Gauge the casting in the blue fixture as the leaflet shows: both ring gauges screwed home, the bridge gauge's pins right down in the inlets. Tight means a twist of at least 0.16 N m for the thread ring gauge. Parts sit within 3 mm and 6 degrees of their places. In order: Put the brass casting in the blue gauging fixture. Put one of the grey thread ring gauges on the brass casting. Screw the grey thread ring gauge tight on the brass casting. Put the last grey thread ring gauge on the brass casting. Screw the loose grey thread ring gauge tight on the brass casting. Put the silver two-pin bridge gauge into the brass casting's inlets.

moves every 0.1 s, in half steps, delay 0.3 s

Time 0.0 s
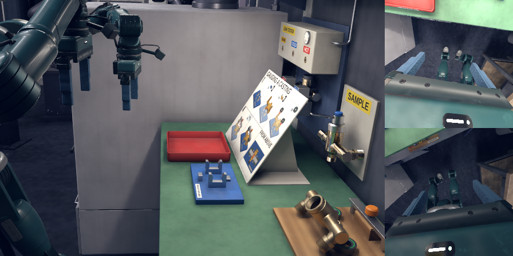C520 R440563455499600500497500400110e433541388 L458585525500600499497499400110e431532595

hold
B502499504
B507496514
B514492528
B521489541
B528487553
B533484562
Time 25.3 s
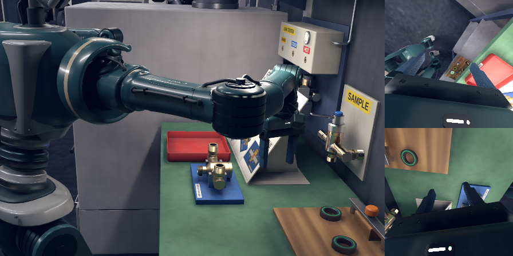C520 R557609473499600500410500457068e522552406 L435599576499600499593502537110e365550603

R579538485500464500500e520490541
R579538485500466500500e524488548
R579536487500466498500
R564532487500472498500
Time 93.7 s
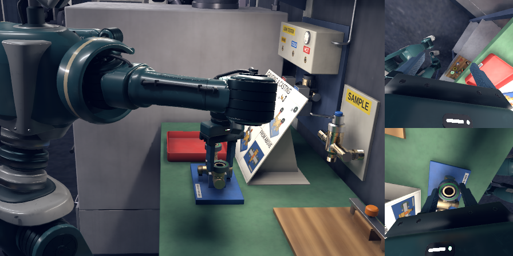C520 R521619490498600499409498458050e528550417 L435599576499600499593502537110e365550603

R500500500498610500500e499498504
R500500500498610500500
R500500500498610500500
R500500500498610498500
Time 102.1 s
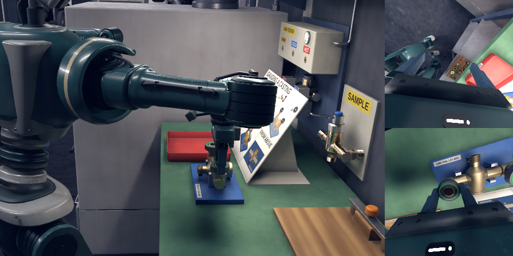C520 R521620491498600500505500600050e528551417 L435599576499600499593502537110e365550603

R500500500496602499500
R500500500498566500500
hold
hold
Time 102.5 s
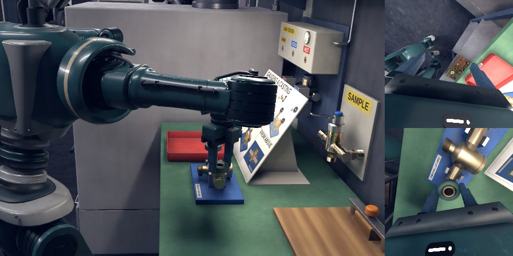C520 R521620491498600500577502564050e528551417 L435599576499600499593502537110e365550603

hold
R500500500498500502514
R500500500498500502511
hold
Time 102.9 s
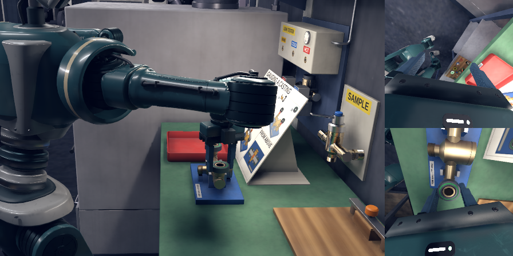C520 R521620491499600499592502539050e528551417 L435599576499600499593502537110e365550603

hold
R498500500500476500500
R500500500502432500500e498494502
R500500500502400502500
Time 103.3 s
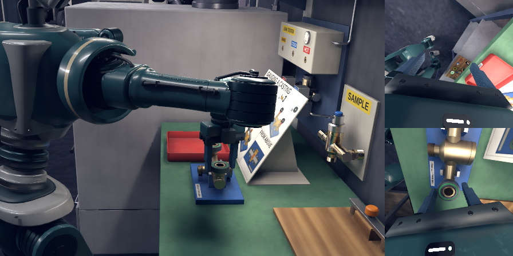C520 R522620491498600498592502539061e528551418 L435599576499600499593502537110e365550603

R500500500502392502500
R500500500502390500500
R500500500502388500500
R500500498502388500500
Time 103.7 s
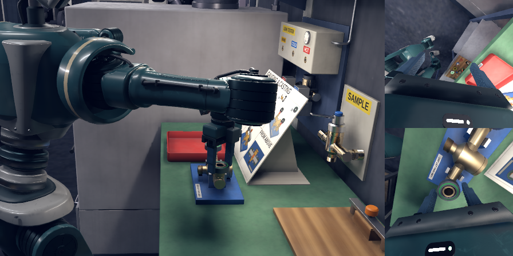C520 R521620491498600499559503580061e528551418 L435599576499600499593502537110e365550603

R500500500502390500500e500494500 Le500500498
R500500500500390500500
R500498500500390500500
R500500500502390502500
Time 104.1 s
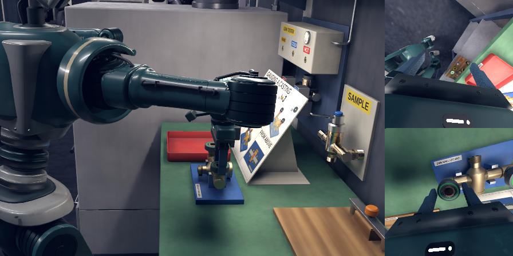C520 R521620490498600499481501598061e528551417 L435599576499600499593502537110e365550603

R500500500502390502500
R500500500502390500500
R500500500502390500500
R500500500502390502500e500494502
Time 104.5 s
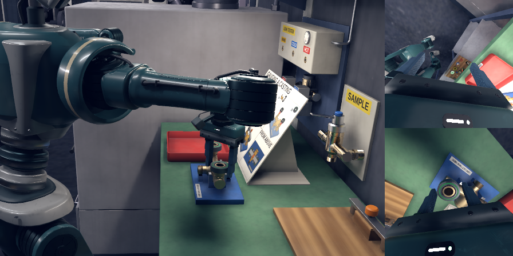C520 R521620491498600499415499553061e528551417 L435599576499600499593502537110e365550603

R500500500500388502500
R500500500502388500500
R500502500502390500500
R500500500502390500500
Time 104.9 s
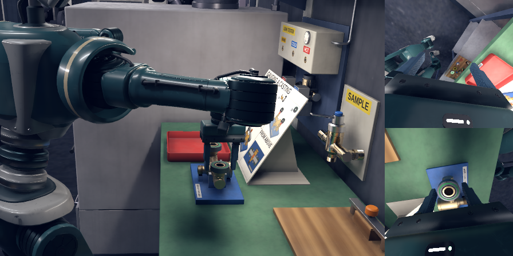C520 R521620490498600499401498485061e528551417 L435599576499600499593502537110e365550603

R500500500502390502500
R500500500502390502500e500494502 Le500500498
R500500500502388500500
R500498500502390500500
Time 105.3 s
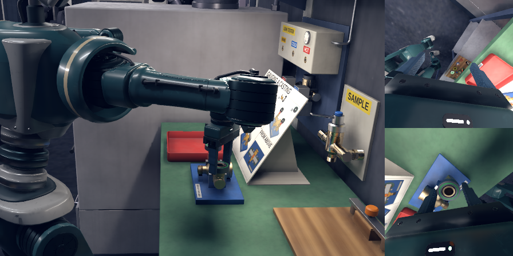C520 R521620491498600499445498417061e528551417 L435599576499600499593502537110e365550603

R500500500500390500500
R500500500500390500500
R500500500502388502500
R500500500502390502500
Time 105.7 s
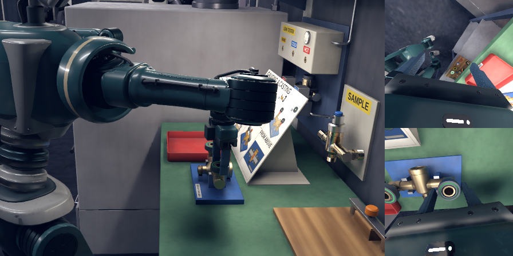C520 R521620491498600499532500405061e528550417 L435599576499600499593502537110e365550603

R500500500502390500500e500494502 Le500500498
R500500500500412500500
R500500500500456500500
R500500500
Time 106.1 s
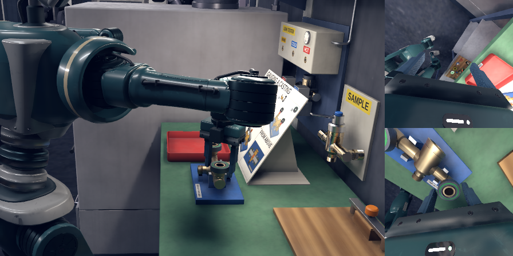C520 R521620491497600499587502450061e528551417 L435599576499600499593502537110e365550603

hold
R500500500500500500460
R500500500500500500460
R500500500500500500460
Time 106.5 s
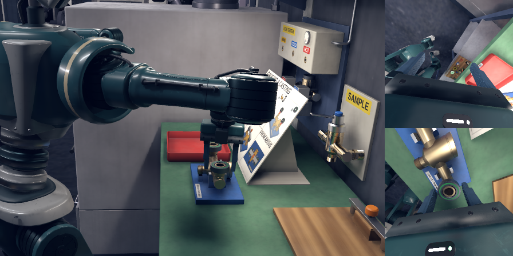C520 R521620490498600499599502488061e528550418 L435599576499600499593502537110e365550603

R500500500500500500460
R500500500500500500490
R500500500500500500490
R500500500500524500490
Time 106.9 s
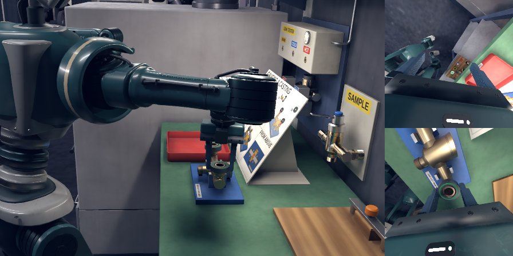C520 R521620491498600499599502488050e528550418 L435599576499600499593502537110e365550603

R500500500500566500500
R500500500498596500500
R500500500498604500500
R500500500498606498500
R500500500498604498500e500496502
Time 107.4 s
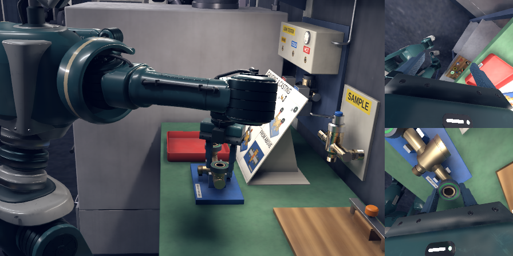C520 R521620491498600499591502458050e528550417 L435599576499600499593502537110e365550603

R500500500498604498500
R500500500496604499500
R500500500496606499500
R500500500496606499500
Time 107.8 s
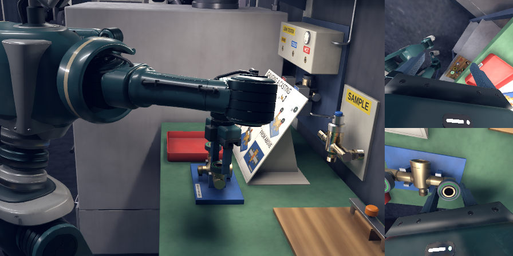C520 R521620491498600500535500406050e528551417 L435599576499600499593502537110e365549603

R500500500496604499500e501496506
R500500500496606499500
R500502500496606499500
R500502500496606499500
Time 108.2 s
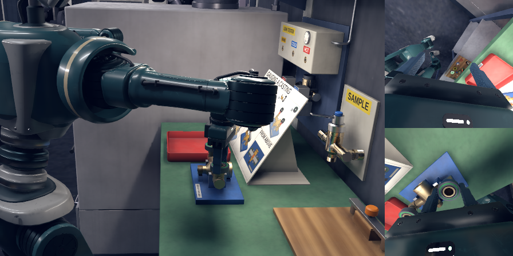C520 R521620491498600500468499405050e528551417 L435599576499600499593502537110e365549603

R500502500498606500500
R500500500498606500500e502496502 Le500500498
R500500500498606502500
R502500500498606502500
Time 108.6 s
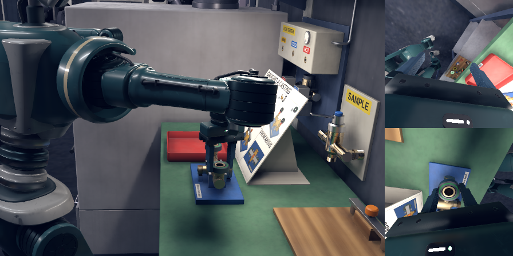C520 R521620491498600499406498465050e528551417 L435599576499600499593502537110e365549603

R500500500498606500500
R500502500498604500500
R500500500498606500500e500496502
R502500500498606500500
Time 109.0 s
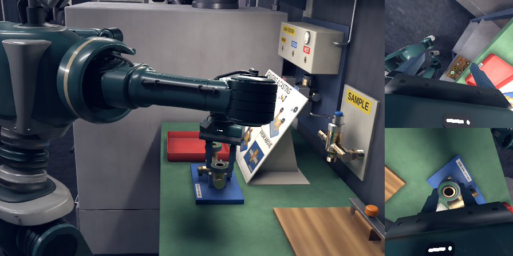C520 R521620491498600499409499541050e528551417 L435599576499600499593502537110e365549603

R502500500498606500500
R500500500498606500500
R500500500496604499500
R500500500496606499500
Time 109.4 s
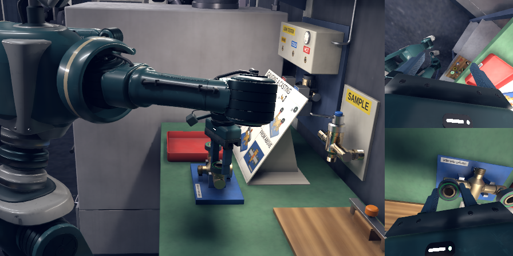C520 R521620491498600499456500590050e528551417 L435599576499600499593502537110e365549603

R500500500496606499500e501494504 Le498500500
R500500500496606499500
R500500500496584499500
R502500498498544500500
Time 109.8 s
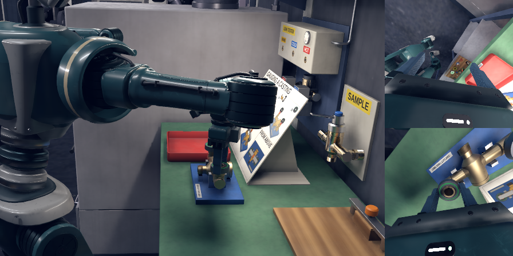C520 R521620491498600500541501591050e528552417 L435599576499600499593502537110e365549603

R502500500500514500490
R500500500500504502490
R500500500500502502490
hold
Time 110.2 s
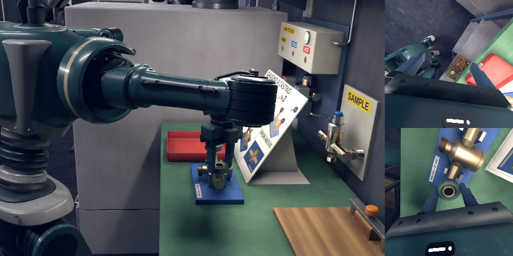C520 R521620490498600499577502563051e528551417 L435599576499600499593502537110e365549603

R500500500498502500500
hold
hold
R500500500500502502516
hold
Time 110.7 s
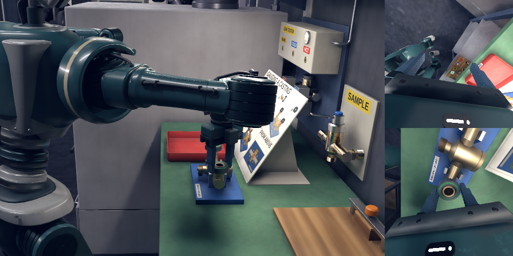C520 R521620490498600499578502563051e528551417 L435599576499600499593502537110e365549603

hold
R500500500
R500500500500492500500
R500500500500452500500
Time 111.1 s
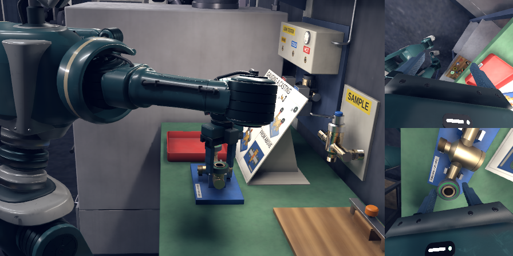C520 R521620490498600499578502562066e528551417 L435599576499600499593502537110e365549603

R500500500500412500500
R500500500502392500500
R500500500502388500500e498496502
R500500500502388500500
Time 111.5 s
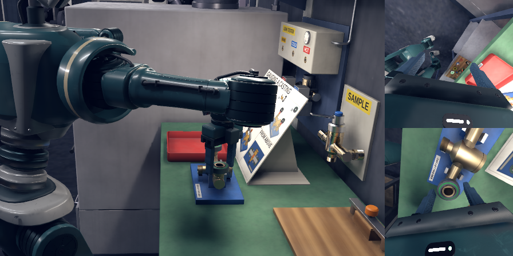C520 R521620490498600499569502573067e528551417 L435599576499600499593502537110e365549603

R500500500502388502500
R500502500500388502500
R500500500502388500500
R500500500502388500500e498496500
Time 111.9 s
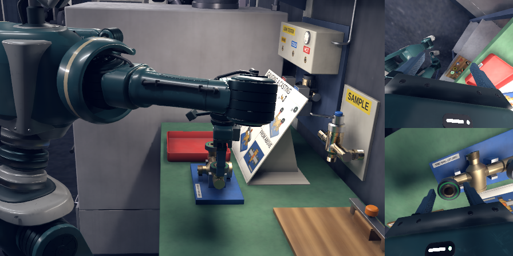C520 R521620491498600499493501600067e528551417 L435599576499600499593502537110e365549603

R500500500502388500500
R500498500502388500500
R500496500502394502500
R500474500500434502500
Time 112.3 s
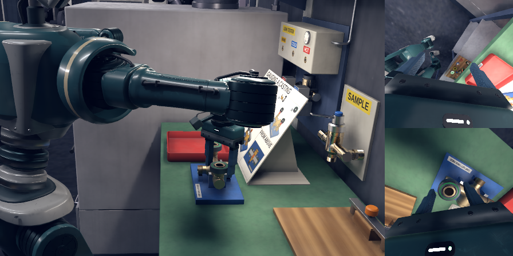C520 R521620490498600499422499562067e528551417 L435599576499600499593502537110e365549603

R504448499500474500485
R520438489498484498500
R542444478497478495500
R559470470495470495500
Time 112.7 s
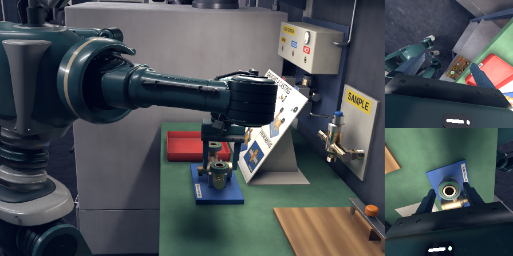C520 R521618491498600499400498497067e528551417 L435599576499600499593502537110e365549603

R568492465493466493500
R568504465493464493500
R568506465493462493500
R570506465493462493500
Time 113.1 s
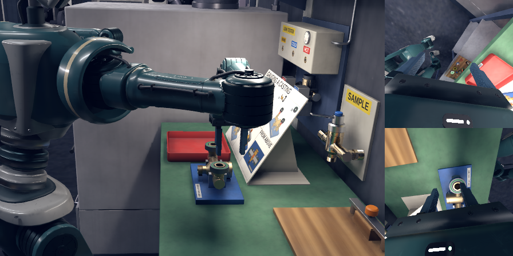C520 R529607487501600497402500480052e526550413 L435599576499600499593502537110e365549603

R569506467495462491500
R569506467495462491500
R567506467493464493500
R567504467493464493500
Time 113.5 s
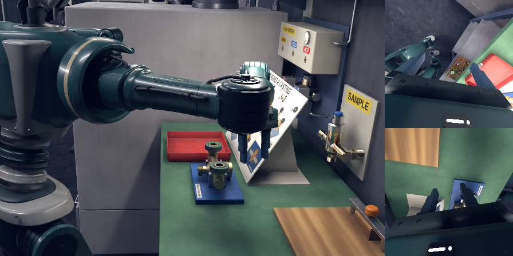C520 R544608479507600493411503454052e524551410 L435599576499600499593502537110e365549603

R569504467495462493500
R567504467495462493500
R567506467495464491500
R567506467495464491500
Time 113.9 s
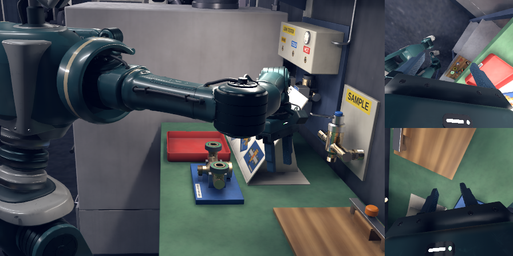C520 R559610472514599492427505432052e522552407 L435599576499600499593502537110e365549603

R569504467493462493500
R569504467493462493500
R569506469495462491500
R567504469495464491500
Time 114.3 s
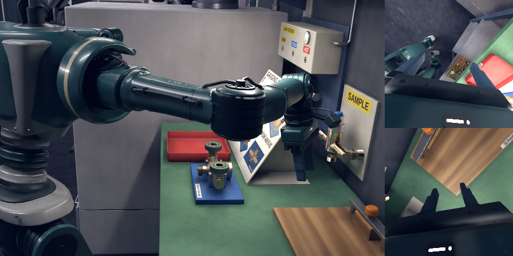C520 R574611465522597494449506414052e521553406 L435599576499600499593502537110e365549603

R567504469493464493500
R567504469493462493500
R565504471495464491500
R556504474495470493500
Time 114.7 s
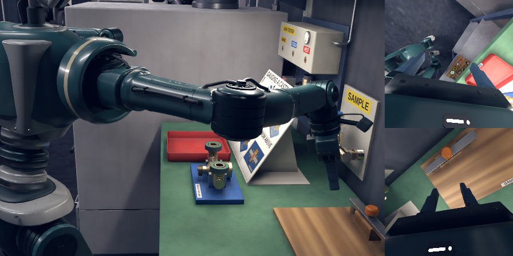C520 R589612458528596497475504403052e521553406 L435599576499600499593502537110e365549603

R543504480497476495500
R523502491499486496500
hold
hold
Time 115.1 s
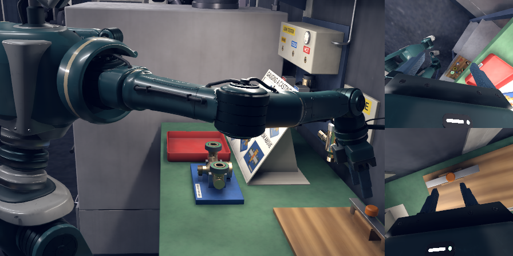C520 R603613452533594501501500400052e523553409 L435599576499600499593502537110e365549603

hold
R498518498
R496536497500498498500
R502546498
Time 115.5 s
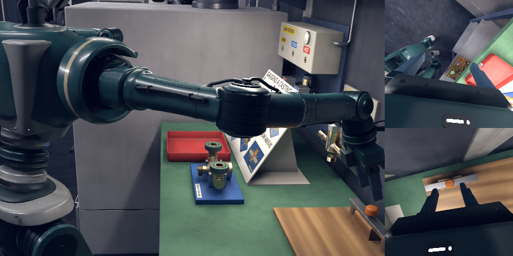C520 R606613451534594502507500400052e524553409 L435599576499600499593502537110e365549603

R512544500
R516538502
R512530502
R506520501
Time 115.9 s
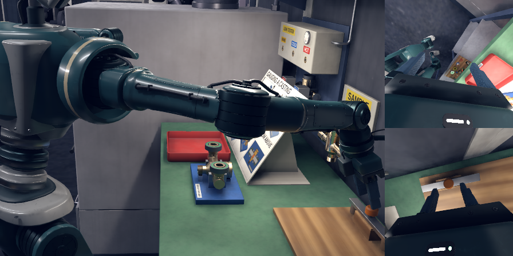C520 R606619450535594503508500400052e524554410 L435599576499600499593502537110e365549603

R504512501
hold
hold
R500500500500500500460
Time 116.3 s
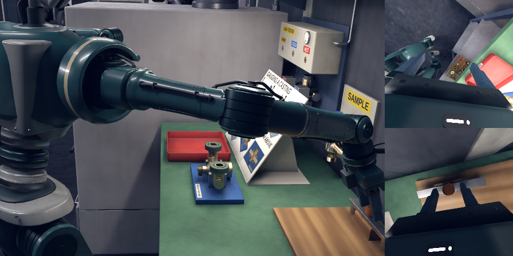C520 R608626451535594503508500400052e526555413 L435599576499600499593502537110e365549603

R500500500500500500460
R500500500500500500460
R500500500500500500462
hold
